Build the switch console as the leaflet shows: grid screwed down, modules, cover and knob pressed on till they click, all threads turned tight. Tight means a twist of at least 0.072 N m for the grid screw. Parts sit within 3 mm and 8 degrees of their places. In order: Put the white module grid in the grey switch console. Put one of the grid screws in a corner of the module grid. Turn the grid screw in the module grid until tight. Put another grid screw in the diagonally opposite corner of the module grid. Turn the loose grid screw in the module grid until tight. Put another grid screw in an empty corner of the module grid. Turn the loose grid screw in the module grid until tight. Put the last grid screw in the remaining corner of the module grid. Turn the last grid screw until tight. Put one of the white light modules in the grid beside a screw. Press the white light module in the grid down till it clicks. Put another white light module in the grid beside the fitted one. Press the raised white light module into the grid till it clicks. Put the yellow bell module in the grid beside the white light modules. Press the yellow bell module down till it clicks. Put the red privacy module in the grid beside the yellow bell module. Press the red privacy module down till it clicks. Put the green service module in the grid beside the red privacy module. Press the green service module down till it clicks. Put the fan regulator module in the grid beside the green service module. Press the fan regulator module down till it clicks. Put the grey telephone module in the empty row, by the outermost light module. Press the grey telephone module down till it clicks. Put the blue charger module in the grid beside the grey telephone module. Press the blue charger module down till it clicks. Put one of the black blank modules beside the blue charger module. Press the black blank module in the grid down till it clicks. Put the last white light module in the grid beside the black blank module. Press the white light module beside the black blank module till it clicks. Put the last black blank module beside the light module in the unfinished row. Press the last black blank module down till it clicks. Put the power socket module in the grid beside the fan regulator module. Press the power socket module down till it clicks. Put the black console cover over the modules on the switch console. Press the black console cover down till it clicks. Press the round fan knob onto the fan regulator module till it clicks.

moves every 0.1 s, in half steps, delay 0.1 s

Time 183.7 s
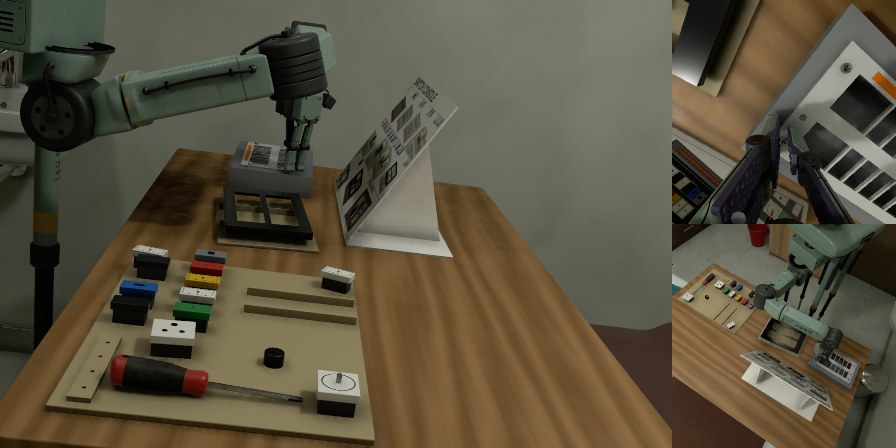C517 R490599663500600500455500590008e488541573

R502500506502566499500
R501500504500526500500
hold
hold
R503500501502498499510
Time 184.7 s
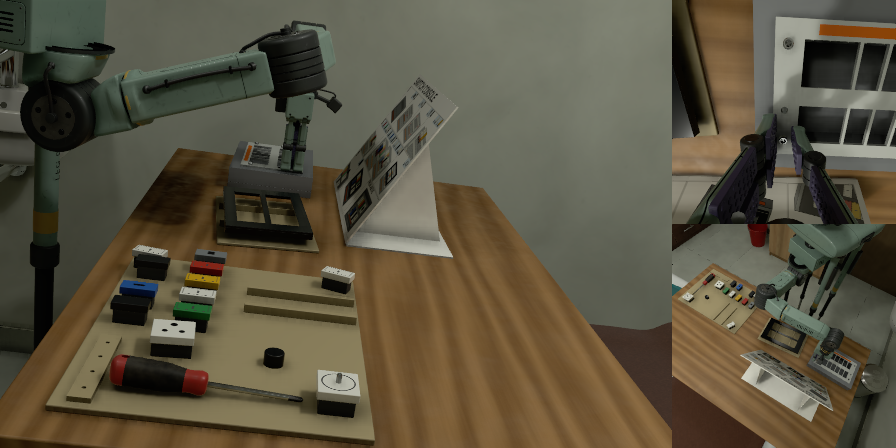C517 R490599664500600500493500600015e487540573

R501498496500416500500
R504498492500394500500
R504500494500392500500e509532497
R505502496497390499500
R504500499499392498500
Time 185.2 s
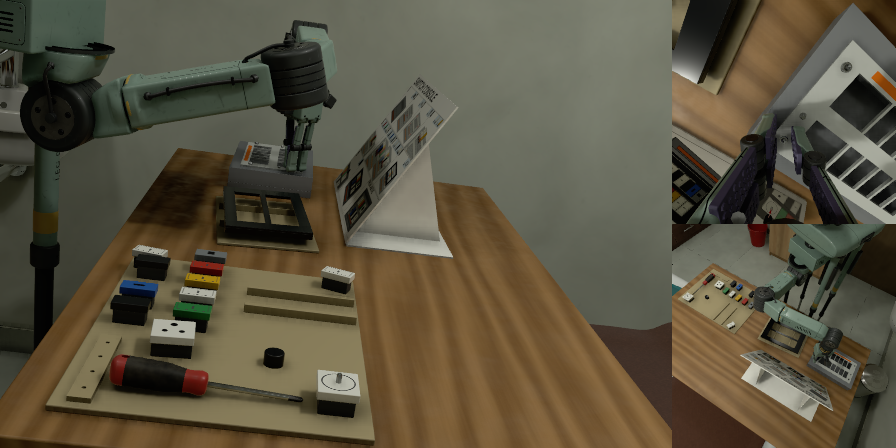C517 R491599663500600501423500564015e489547573

R506498498500390500500
R506500498500388500500
R506502500498390501500
R505502502500390500500
R505500502500390500500
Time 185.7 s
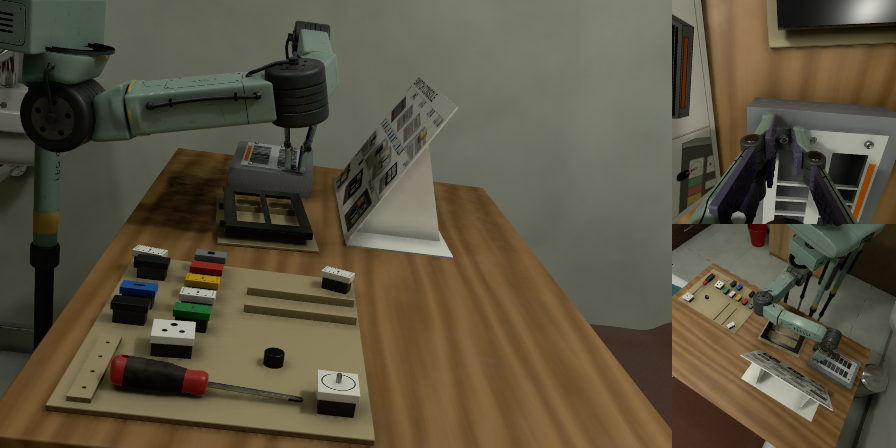C517 R492599663500600500404500471015e491552573

R506498504500390500500
R504500505499392498500e499496504
R502500506499388498500
R501500504499390498500
R502502506498392501500
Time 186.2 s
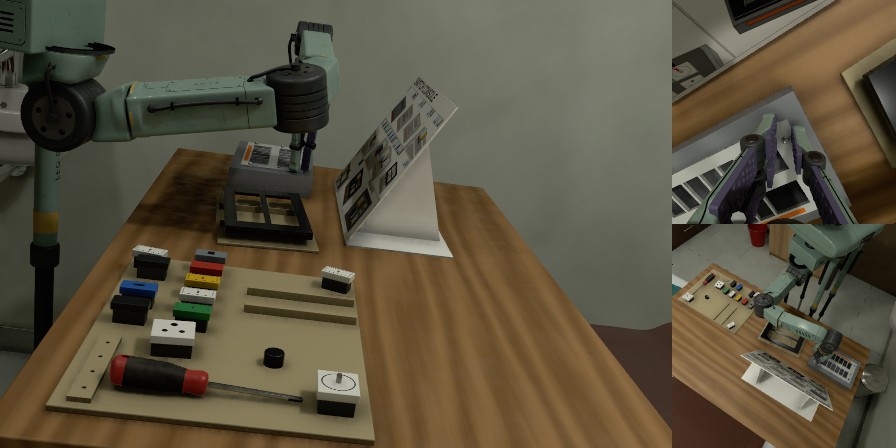C517 R493599664500600500474500404015e491554575

R500500506498392501500e500502506
R498500507500390500500e497484503
R498500505500390500500
R497500503500390500500
R495500504500390500500
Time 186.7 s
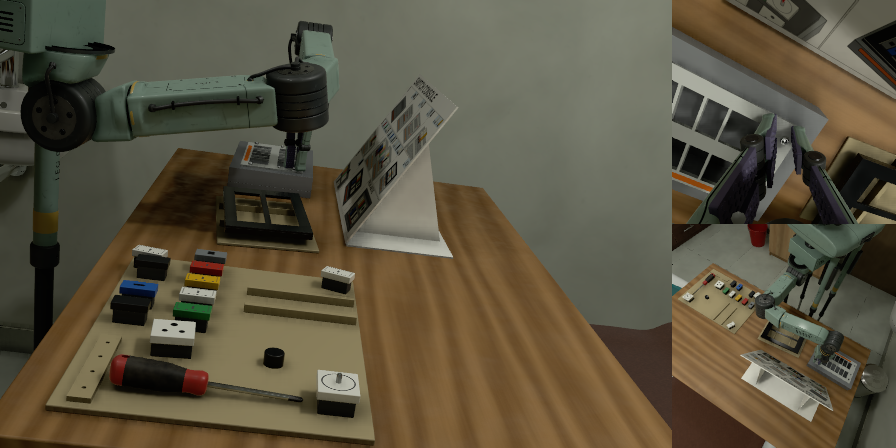C517 R493599665500600500566500425015e491554576

R495502504500396500485
R497502503500432500500
hold
hold
hold
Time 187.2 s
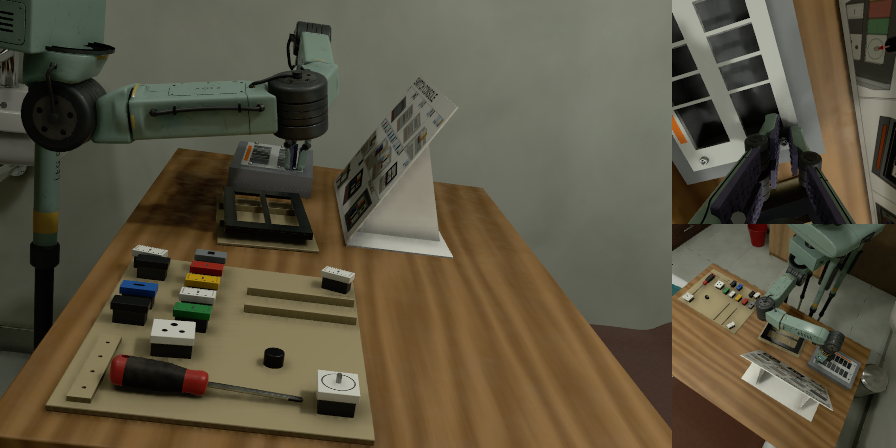C517 R492599666500600500597500475009e491556577

hold
hold
hold
hold
hold
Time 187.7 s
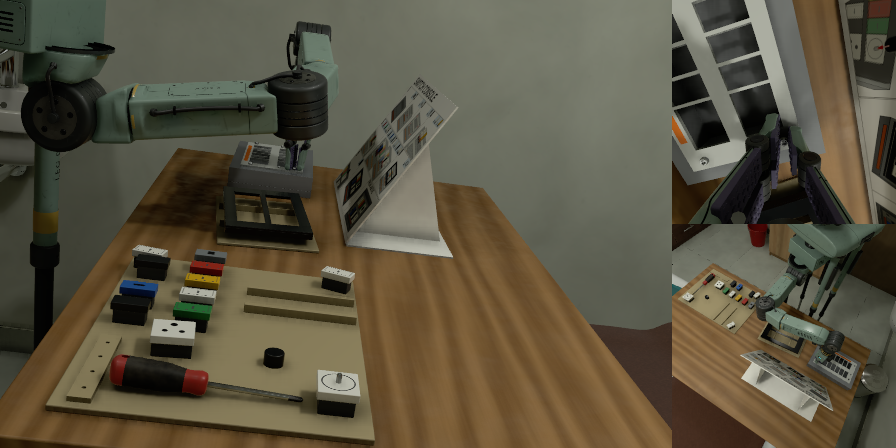C517 R492599666500600500597500475008e491556577

R502500499500544500500
R503500497500588500500
R505500496500608500500
R502500495500610500500
R502500495500608500500
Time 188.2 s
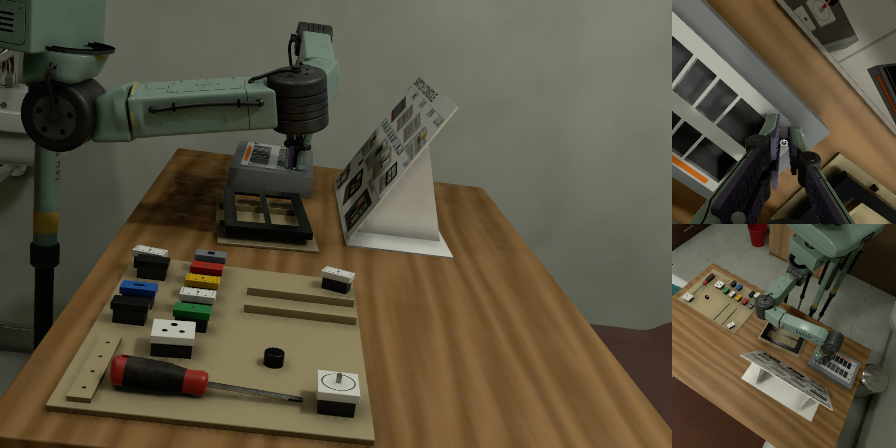C517 R493599665500600500557500418008e491553576

R500500494500610500500
R500500494500608500500
R498500494500610500500
R496500495500608500500
R496500495500612500500
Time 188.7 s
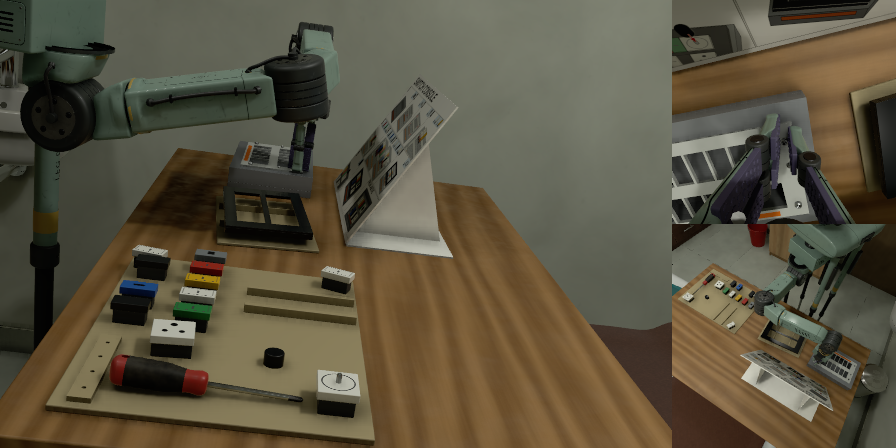C517 R494599663500600500454500411008e490548573

R495500498500612500500
R493500498500610500500
R494500500502610499500
R494500500502610499500
R494500502502608499500e496488499
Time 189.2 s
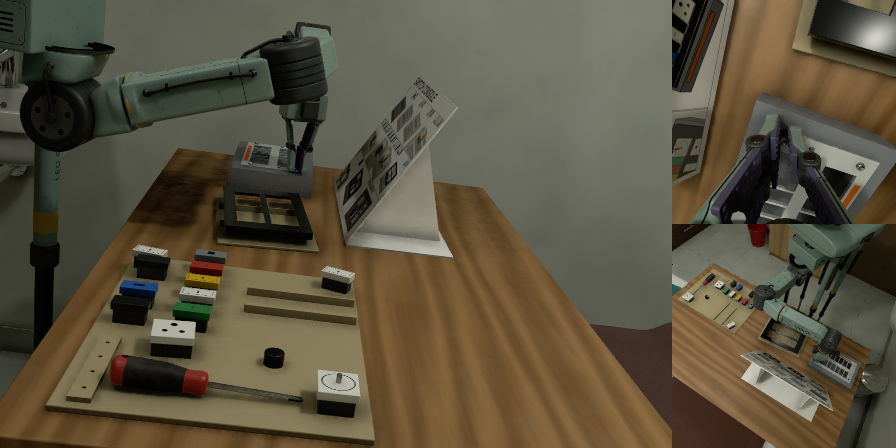C517 R492599662500600500402500481008e488541572

R493500504502610499500e500500500
R493500504502612499500e496490501
R496500506502610499500e501502504
R496500508502608499500e502506506
R496500508502612499500e500500506
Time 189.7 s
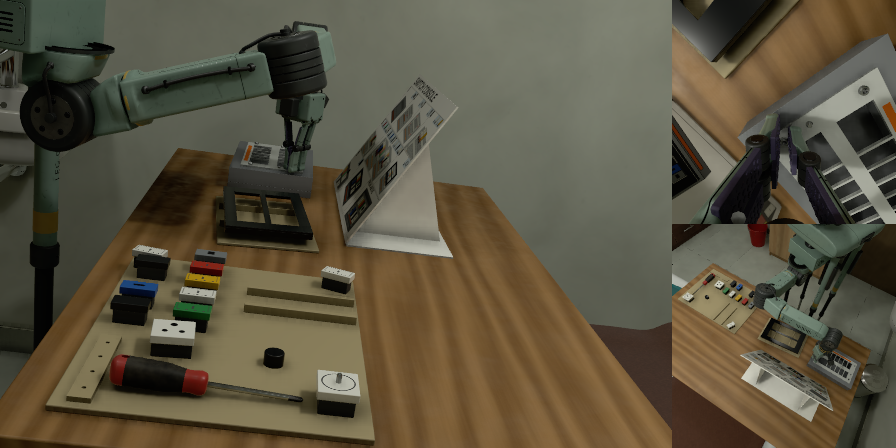C517 R491599663500600500431500573008e488541572

R499500509502610499500e502506506
R501500508500604500500e500500506
R502500506500564500500e499498504
R503500503501524497500
R503500501
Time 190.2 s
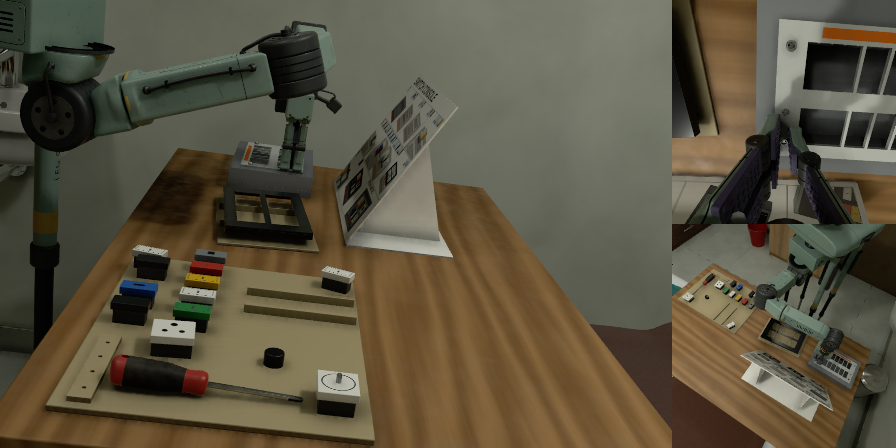C517 R490599664500600500493500600008e488541573

hold
R503500501500500500510
R503500501500500500507
hold
hold
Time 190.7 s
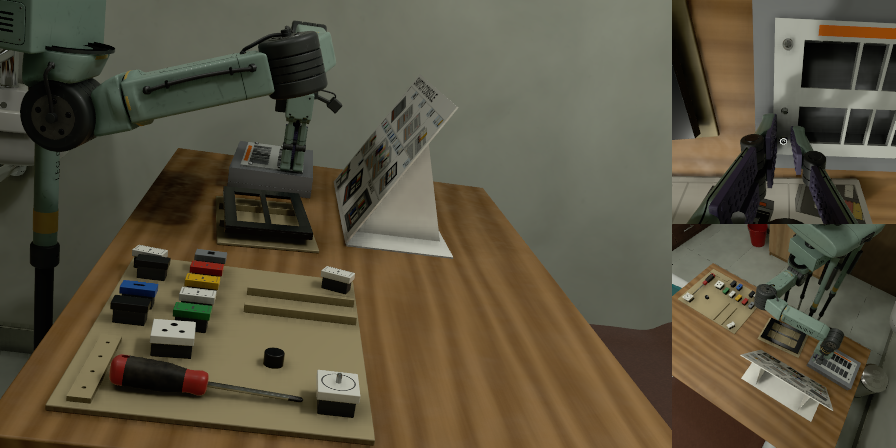C517 R490599664500600500494500600015e488540574

R500500500500492500500
R501500497500454500500
R502498495500414500500
R502498495499396498500
R502500495500390500500
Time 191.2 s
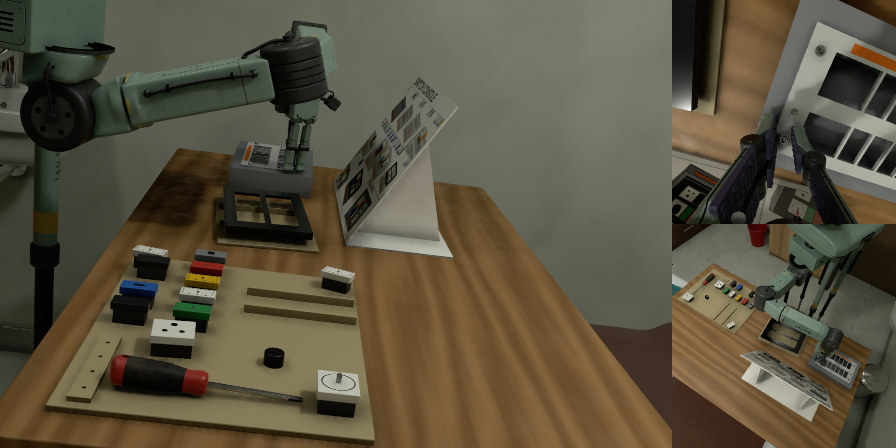C517 R491599663500600500438500578015e489544573

R505500496500388500500
R505500496500392500500
R506500498500392500500
R506500500500390500500
R506500500500390500500
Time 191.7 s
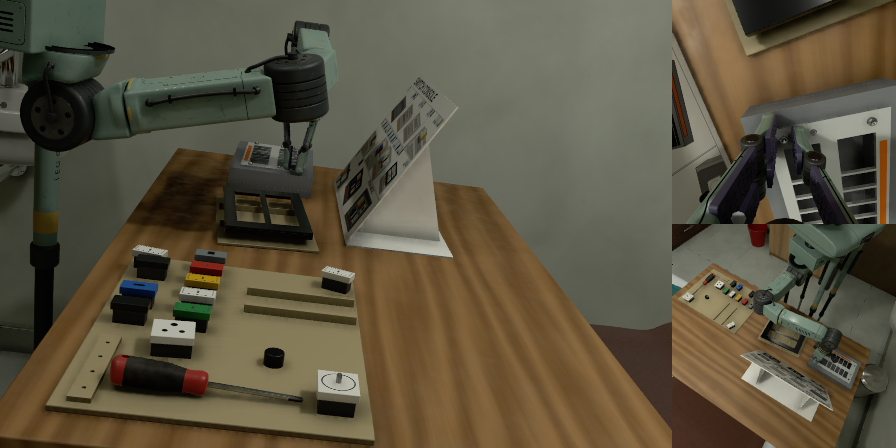C517 R492599662500600500400500500015e490550573

R505500502499392498500
R505500502499390498500
R504500505500390500500
R504502505500388500500e500500506
R504500505500390500500
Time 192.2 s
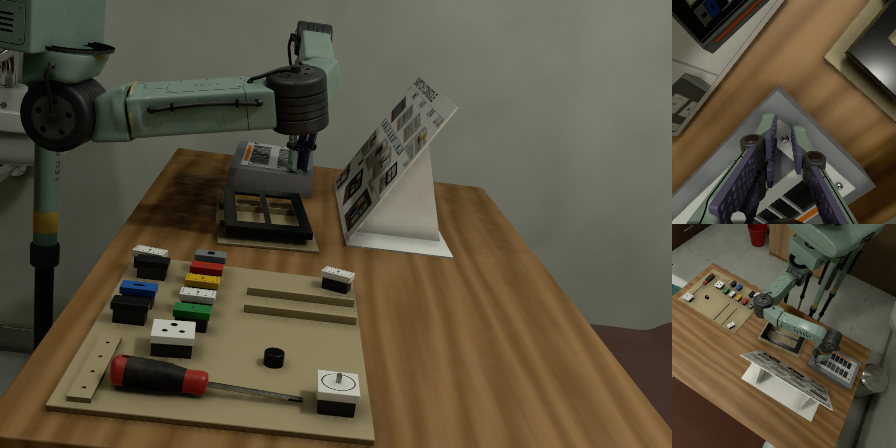C517 R493599663499600501446500416015e491553574

R502498506499390498500
R500500506499388498500
R500502506498390501500e500504506
R499500504498390501500e496482501
R498500505500390500500
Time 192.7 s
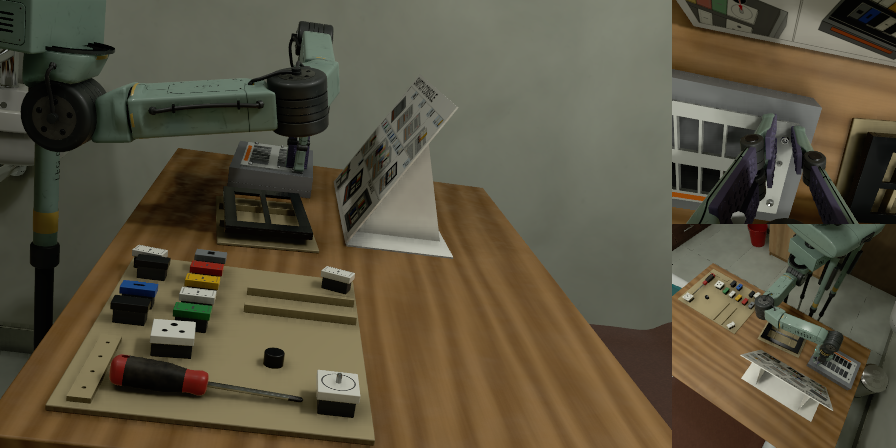C517 R493599665499600500541500409015e491553576

R495500504500390500500
R495502504500390500500
R495502504500396500485
R497502503500434500500
R498500501
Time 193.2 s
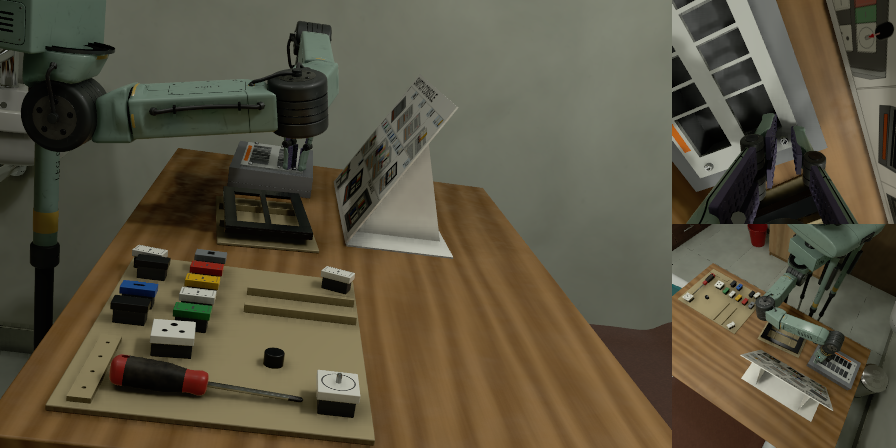C517 R492599666500600500596500473011e491556577

R500500500500496500500
hold
hold
hold
hold
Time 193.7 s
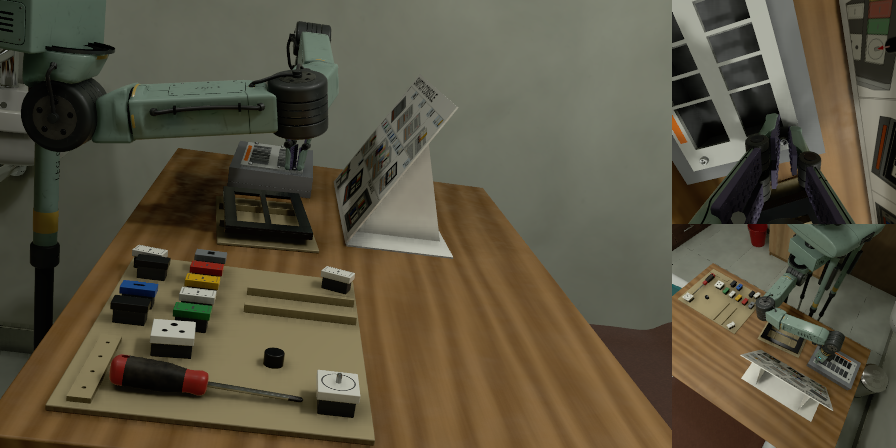C517 R492599666500600500597500475008e491556577

hold
hold
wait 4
R499500498500544500500
R503500497500588500500
R503500497500608500500
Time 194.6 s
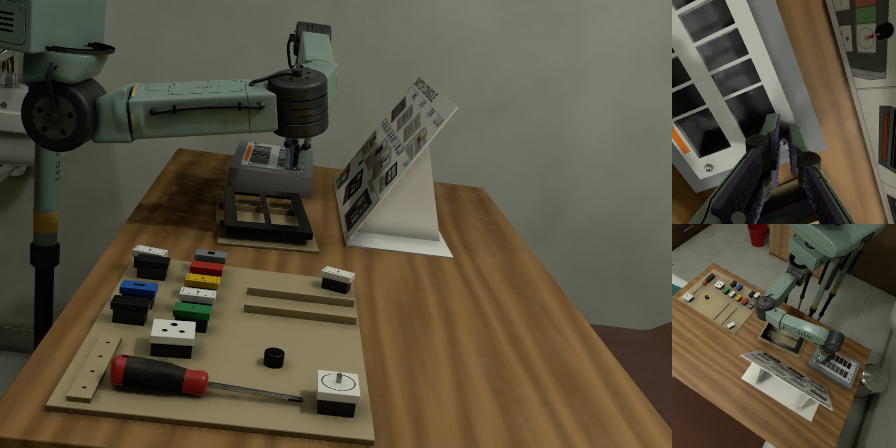C517 R493599666500600500585500448008e491554577

R502500495500612500500
R501500496500612500500
R498500494500610500500
R498500494500612500500
R496500495501612502500
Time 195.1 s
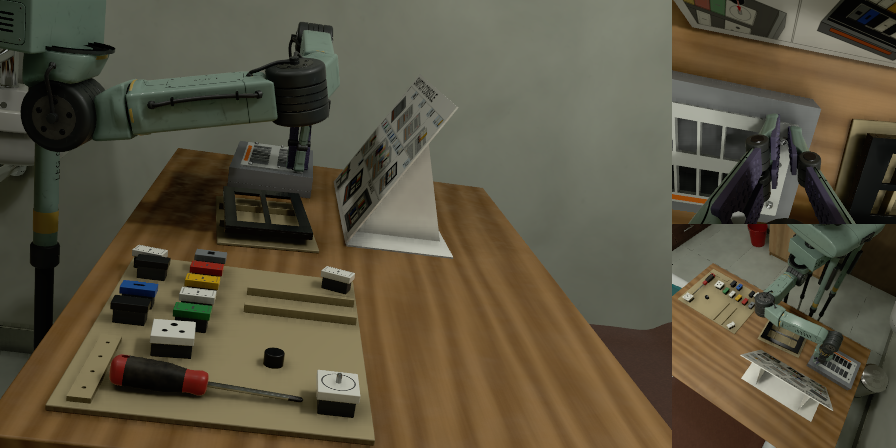C517 R494599664500600500492500400008e490550574

R494500496501612502500
R494500496500612500500
R493500498500610500500
R493500498500608500500
R492500501503610501500
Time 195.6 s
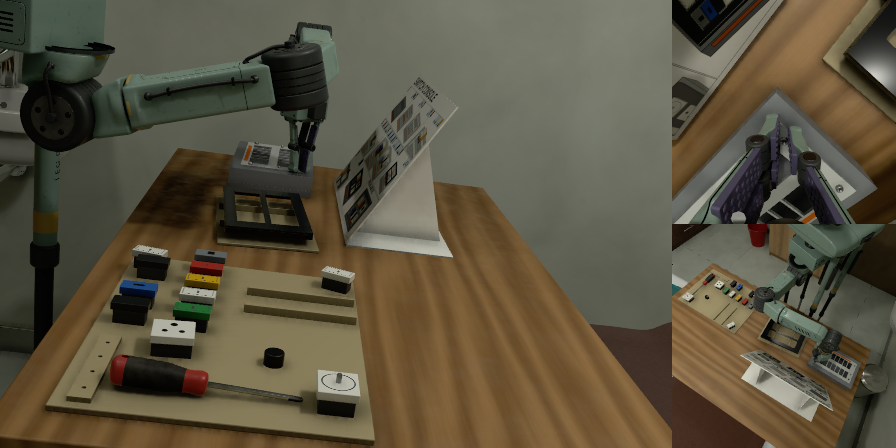C517 R493599662500600500417500445008e488543572

R492500501503610501500
R492500503502610499500e497494499
R492500503500612500500e501502502
R493500504502610499500e499498503
R494500506502610499500e501504504
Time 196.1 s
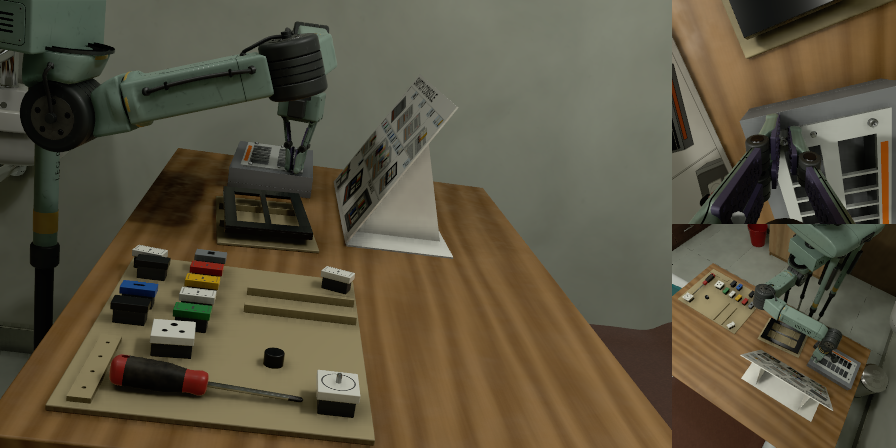C517 R491599662500600500408500539008e487541572

R494500508502612499500e499498504
R496500508502612499500e498492505
R497500510502610499500e502504506
R498500507500604500500e500502506
R500500506502566499500
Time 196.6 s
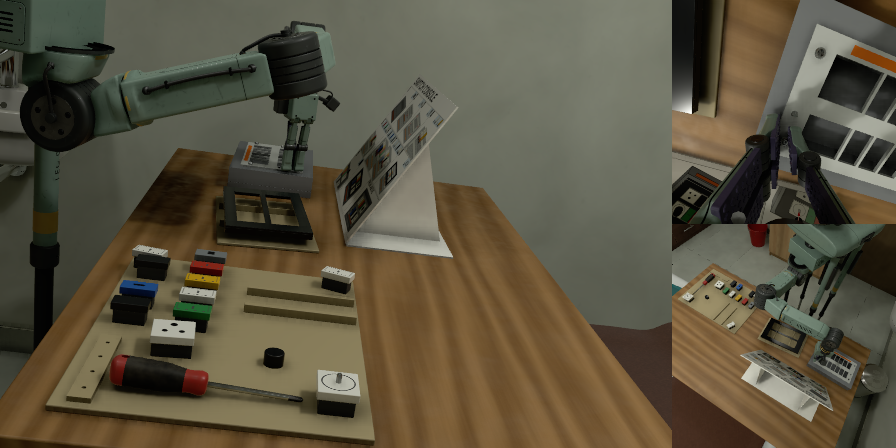C517 R490599663500600499481501598008e487541573

R503500503502528499500
R503500503
hold
R503500503500500500510
R503500503500500500509
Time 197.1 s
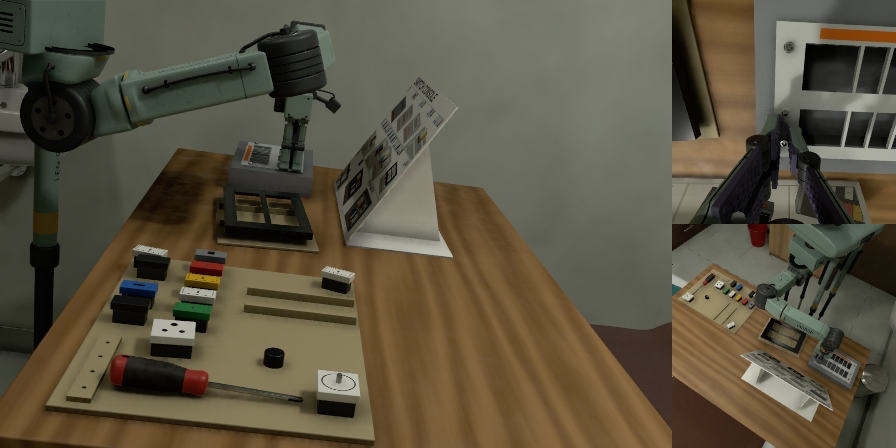C517 R490599664500600500494500600008e487540574

hold
hold
hold
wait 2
R500482500
R502460495500498500540
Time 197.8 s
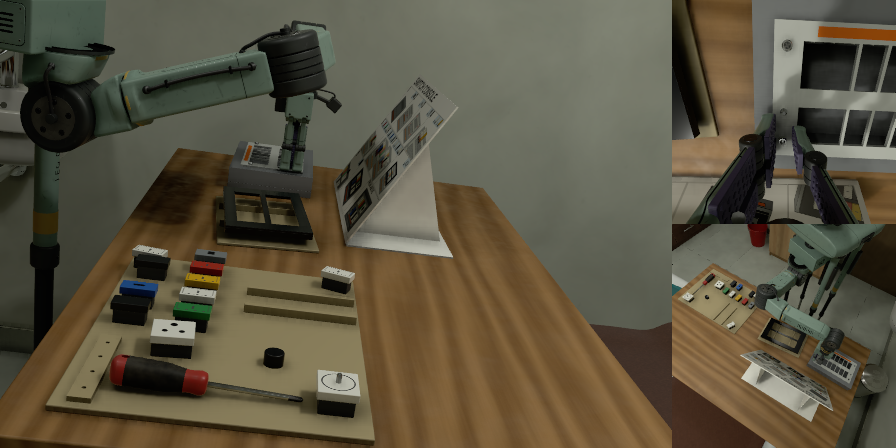C517 R490599664500600500494500600016e487540574

R505442473500496500540
R510438444500490500540
R517452407500480500536
R523470382500472500500
R524488367500466500500e483518377
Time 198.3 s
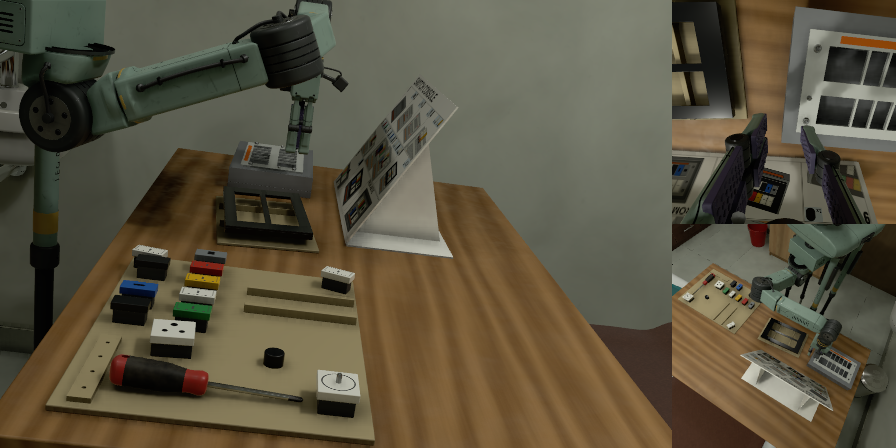C517 R493586650500600500483500599043e484535557

R525496369498466501500e479528383
R525500369498466501500
R525500369498464501500
R524502367498464501500
R524502367498466501500e443520401
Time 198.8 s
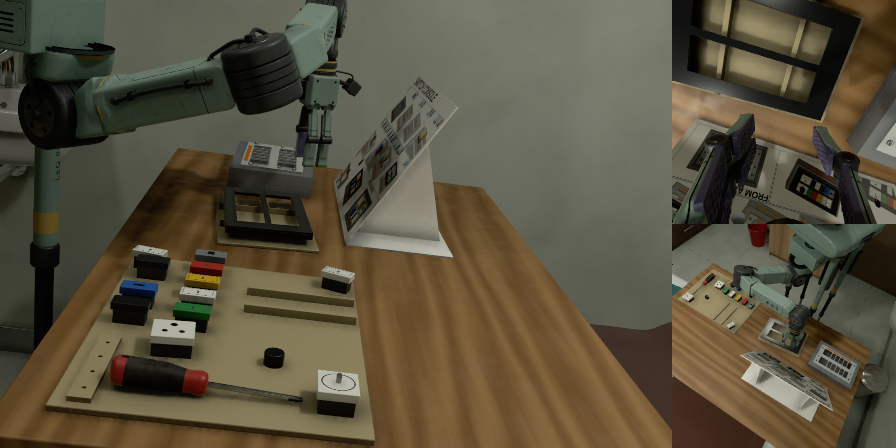C517 R499584616501600501454499589058e475543527

R526502366498466501500e432508407
R525500369498466501500e425494418
R525500369498466501500e423496425
R525500369498466501500e427504434
R525502369498466501500e426498445
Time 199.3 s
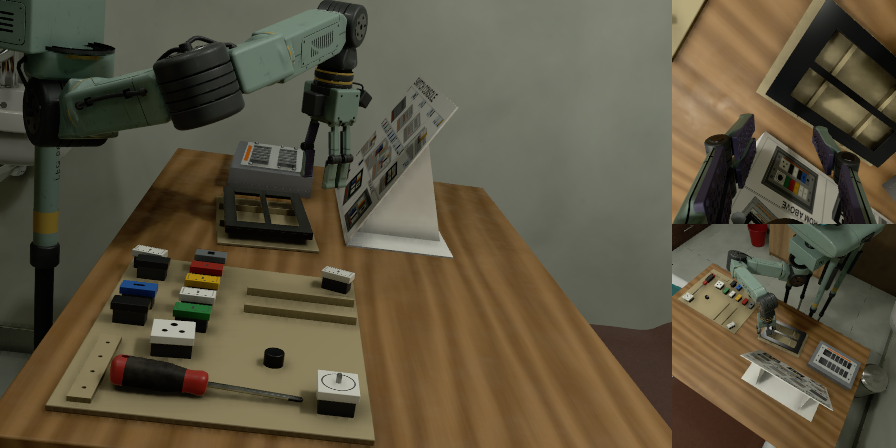C517 R505585581500600501429499570058e455544505

R524502367498466501500e430504450
R525502369497466499500e433496460
R523508371497466499500e440500466
R522518385498468501500e455512473
R519532401498472501500e467524478
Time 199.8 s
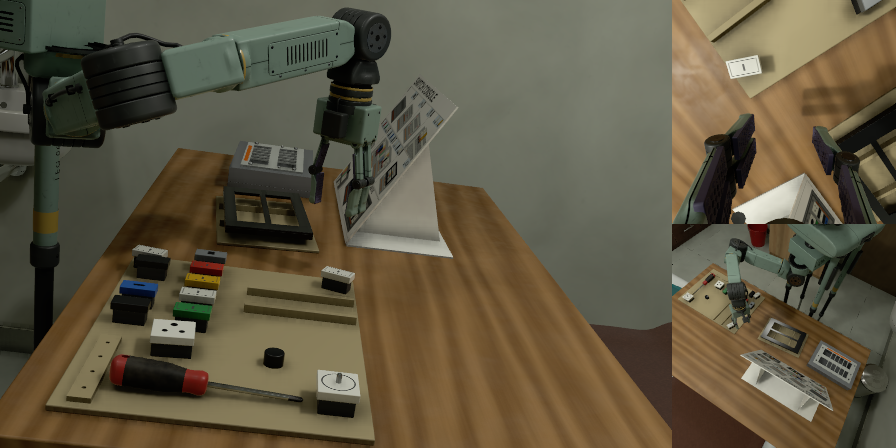C517 R511586547500600500411500545058e439546494

R515542427500482500500e471510484
R510546454499490498500e478498491
R505540479497496499500
R502530493
R500516500
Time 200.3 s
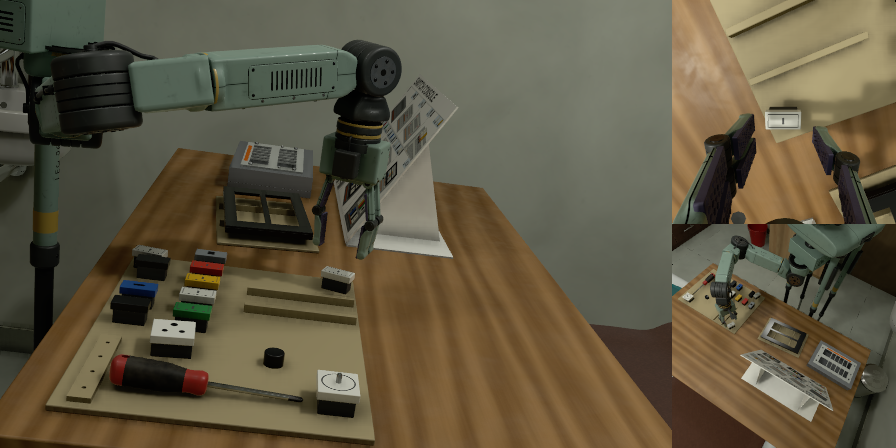C517 R514597533500600500406500534058e435548492

hold
hold
hold
R500510500
R500518500500498500500
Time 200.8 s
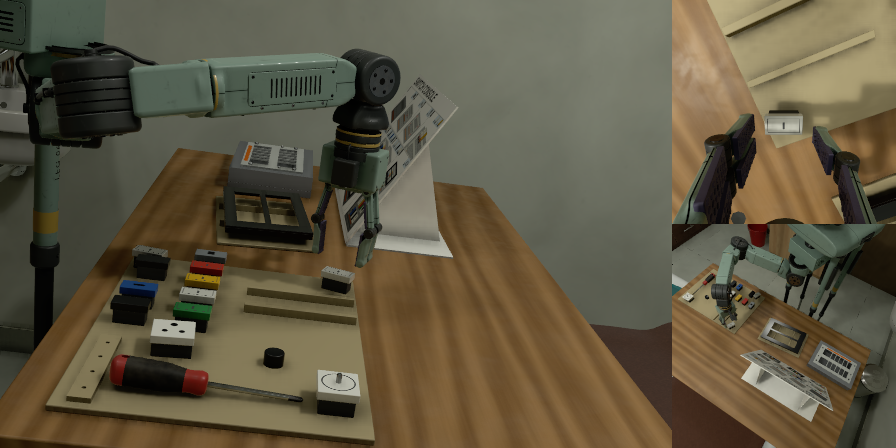C517 R514598533500600500406500534058e434548491

R500524500
R500524500
R500520500
R500514500
R500508500
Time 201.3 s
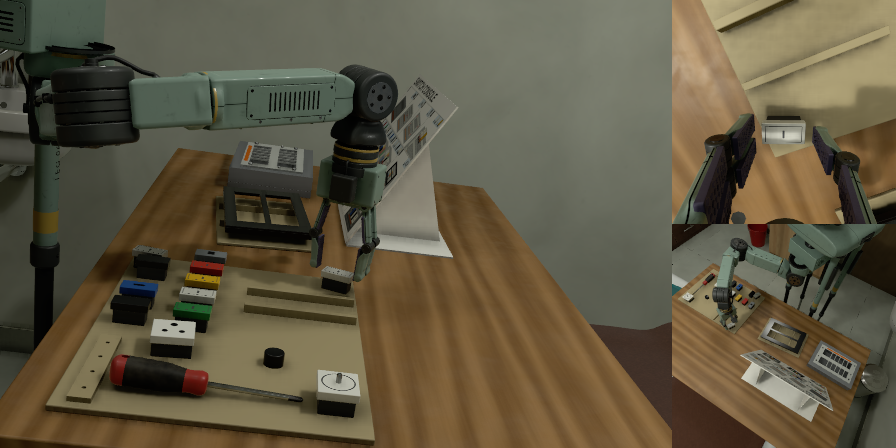C517 R514603533500600500406500534058e435551491

hold
hold
R500500500500500500475
hold
hold
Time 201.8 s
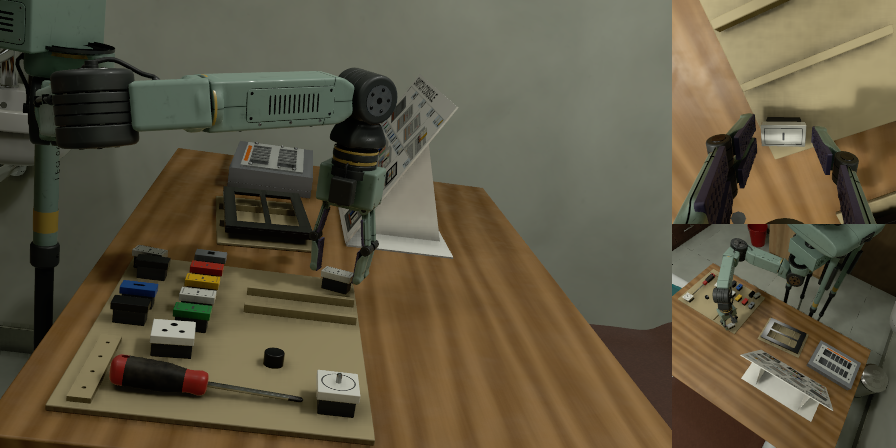C517 R514604533500600500406500534050e434551491

hold
hold
hold
hold
hold
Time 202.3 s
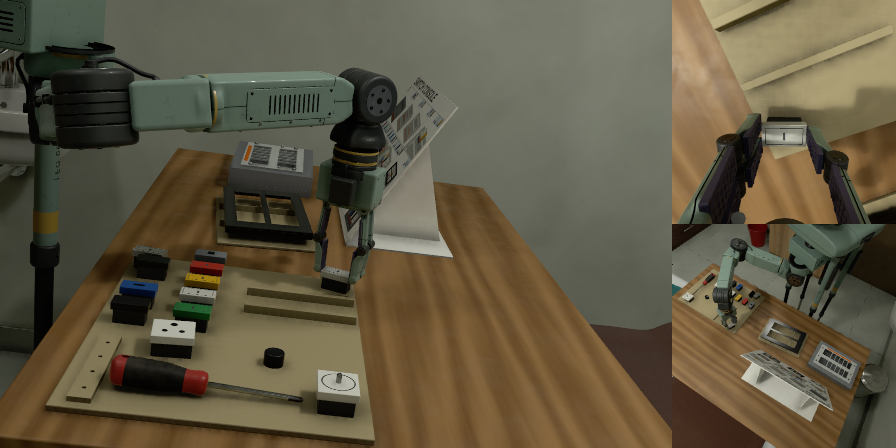C517 R514604533500600500406500534044e434551491

hold
hold
R500482500
R501460502
R499432509
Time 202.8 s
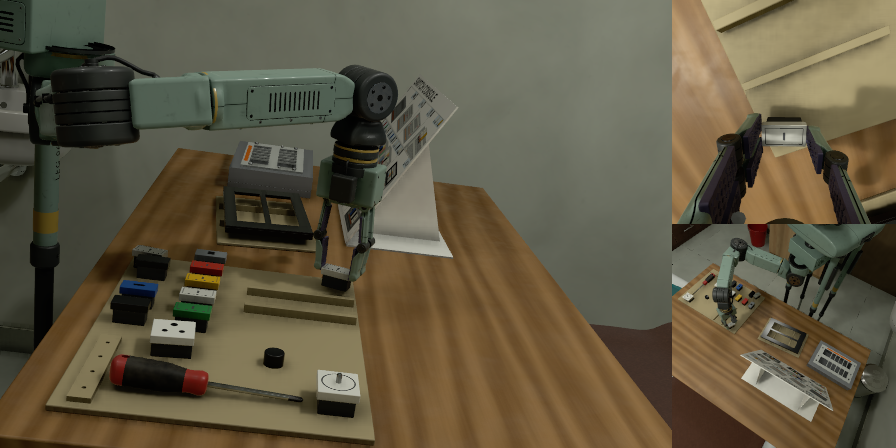C517 R514600533500600500406500534044e434549491

R495420523
R492422558500496500500
R487438591500494500500
R482460614500492500500
R479480624501492502500
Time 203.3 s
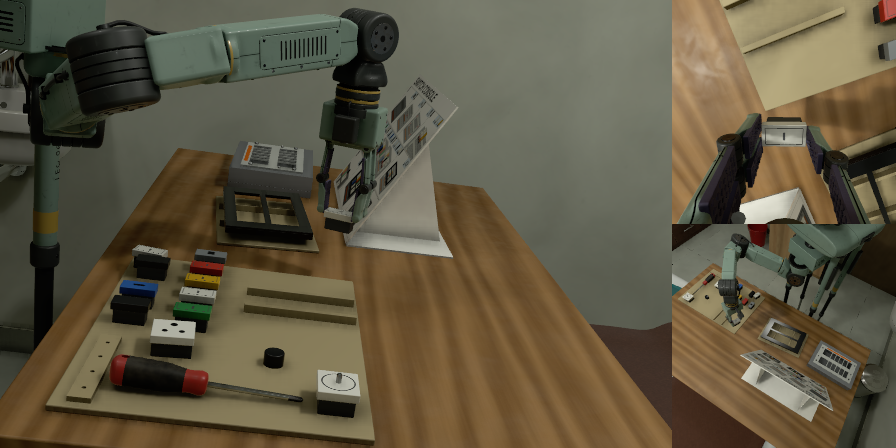C517 R511582553500600500404501529044e440539497

R478492628501492502500
R482498625502492499500
R480500627502492499500
R480500625503492501500
R480500627502492499500e576510561
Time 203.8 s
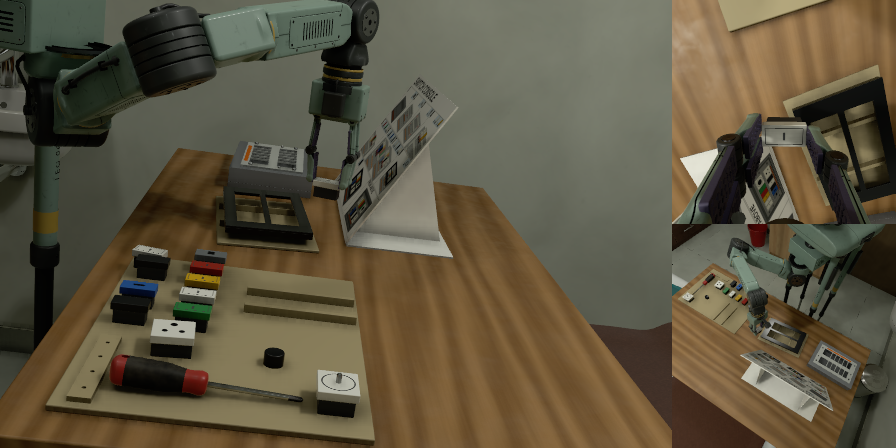C517 R506582583500600500403500523044e455533510

R480500627502494499500e578516568
R481502623502494499500e567498578
R479500624500492500500e559488585
R480500627502492499500e568512593
R480500627502492499500e564516599
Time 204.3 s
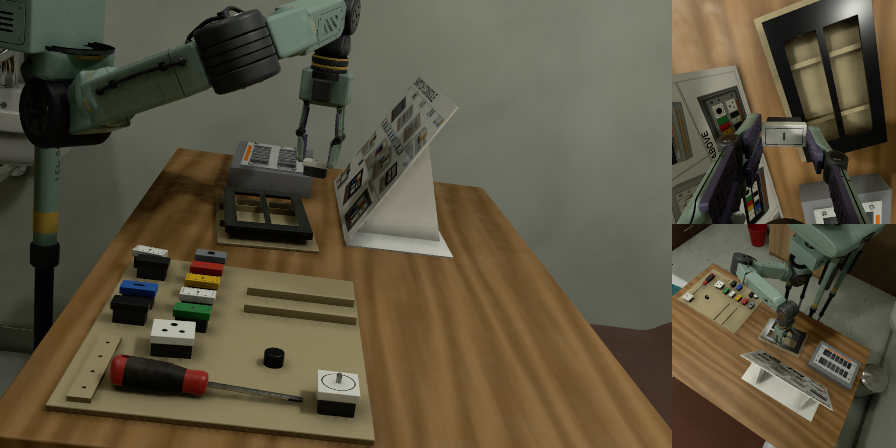C517 R501582617500600500401500516044e474535532

R481500623502492499500
R479500624502492499500
R480500625502492499500
R480500627502492499500
R480500627502492499500
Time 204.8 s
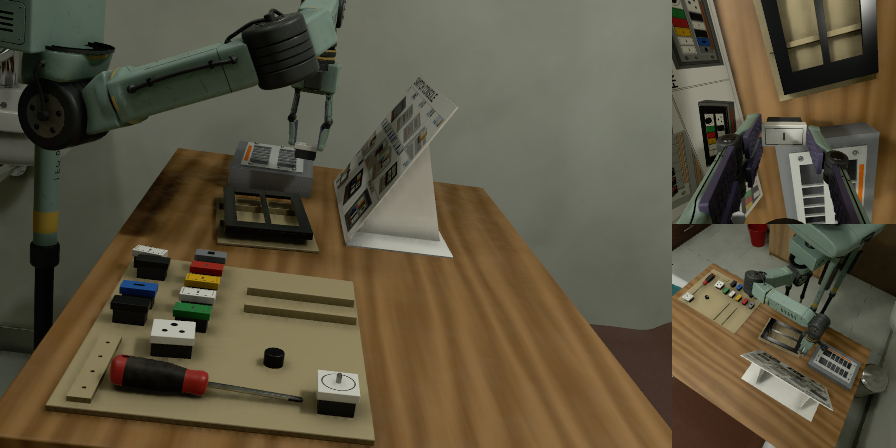C517 R496582650500600500400500509044e484534561

R480500627502492499500
R482500625502492499500
R480500627502492499500
R480500627501492497500
R483502622501492497500
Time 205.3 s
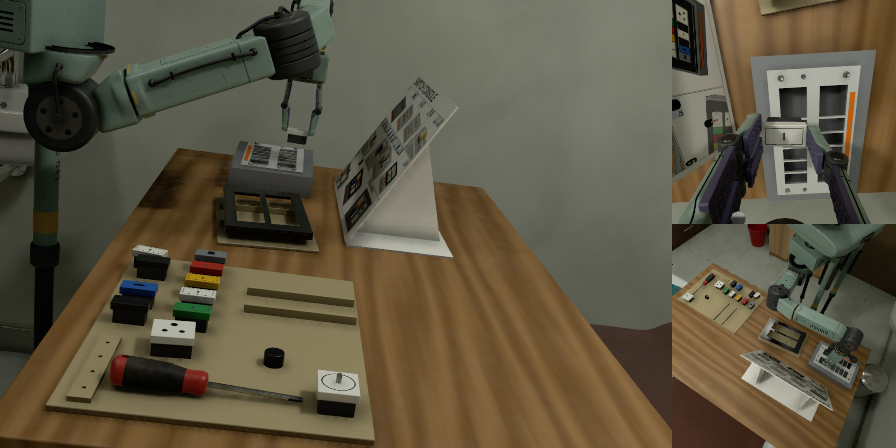C517 R490582683499600499400499502044e483535594

R484508613501492497500
R487516598
R492524575504496499500
R495528553
R500528530
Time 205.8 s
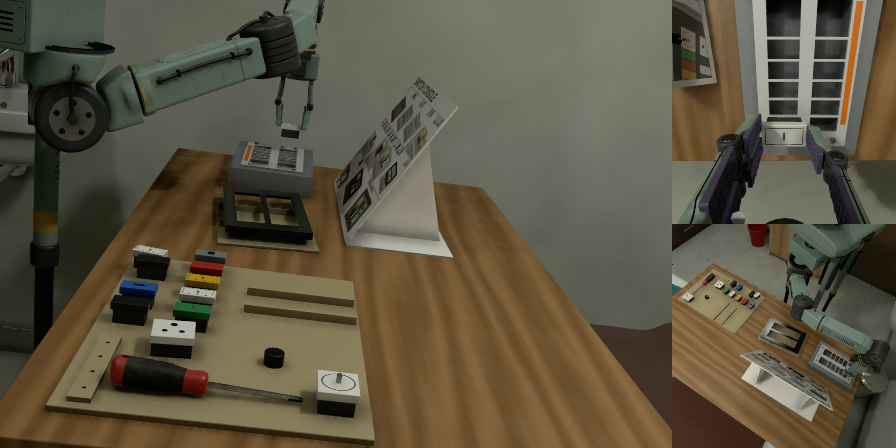C517 R486586706499600500400499497044e475540618

R502524512
R503514501
hold
hold
hold
R502510499
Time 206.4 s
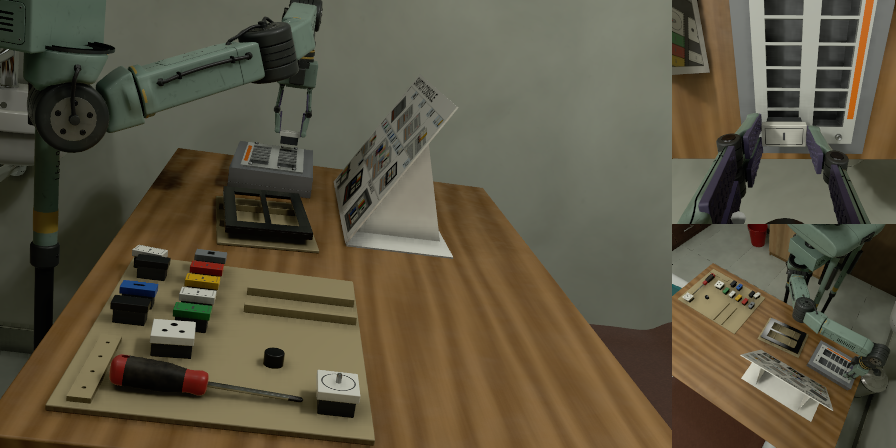C517 R487590708500600501400500497044e475542619

R501518497
R501520497
R500516500
R500516500
R500514500
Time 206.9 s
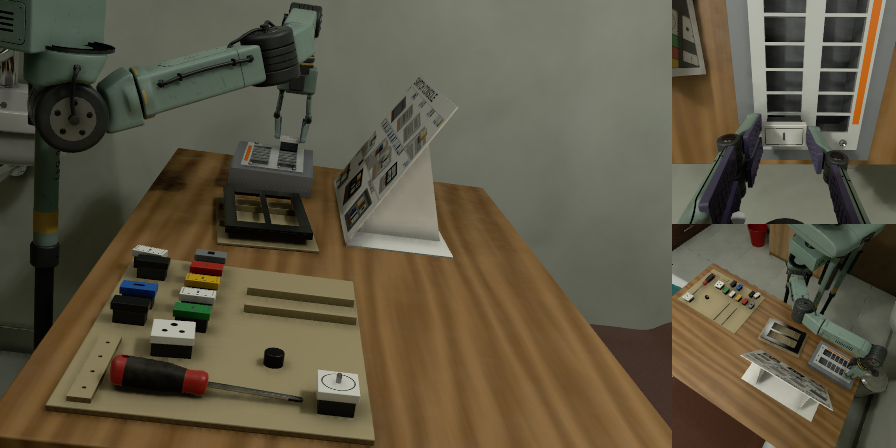C517 R487594707500600501400500497044e476544618

R500514500
R498514501
hold
R501508502
hold
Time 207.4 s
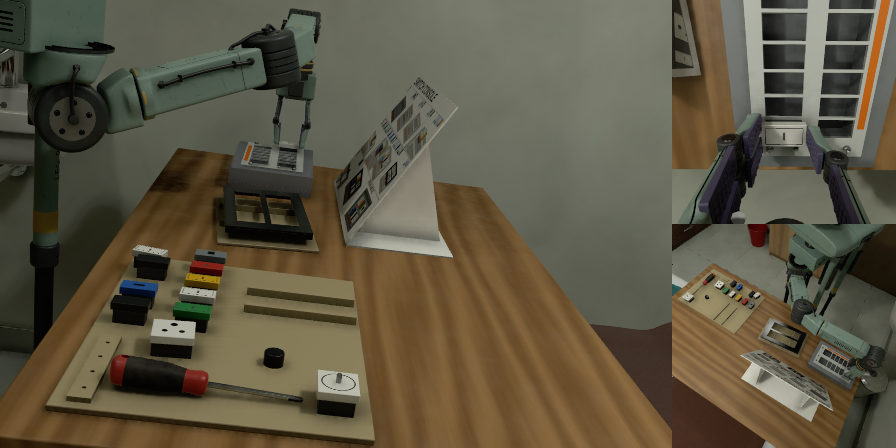C517 R487596707500600500400500498044e476545618

hold
R500502500499500498510
R500502500500500500507
R500500500500500500500
hold
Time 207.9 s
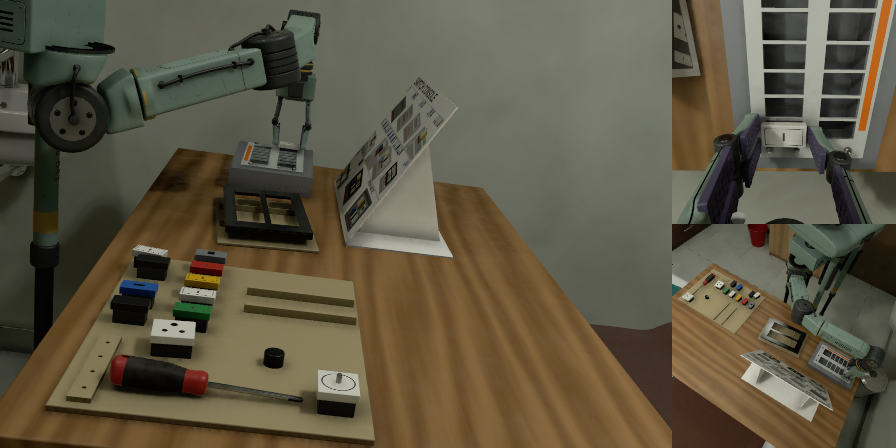C517 R487597707500600500400500497051e476545618

R500494500
R498486501
R498482501
R500486500
hold
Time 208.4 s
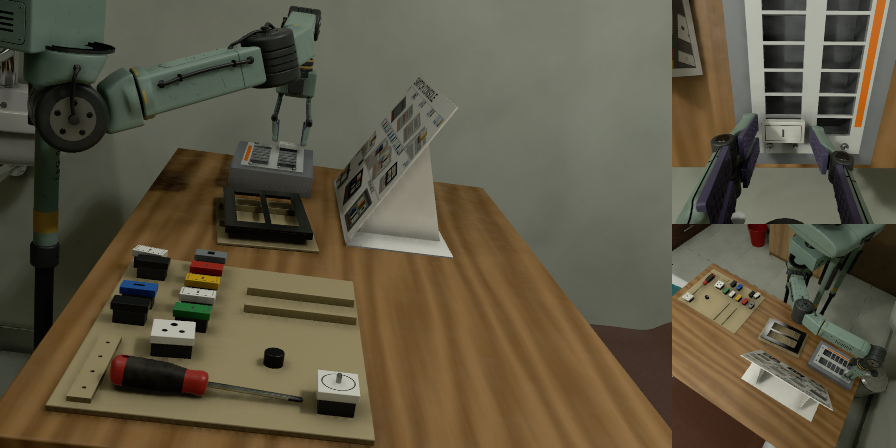C517 R487594707500600500400500498051e476544618

hold
R500500500500500500469
hold
hold
hold
